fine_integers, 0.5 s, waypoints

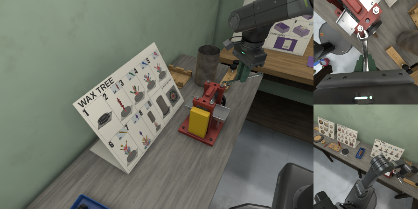R 396 -303 184, 0 0 -100, 77 -64 -1, 13. Camera 327 354 626, 42 -59 -69, -84 -54 -5
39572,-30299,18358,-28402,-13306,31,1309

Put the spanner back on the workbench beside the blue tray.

40380,-25194,21744,-28114,-13892,44,0
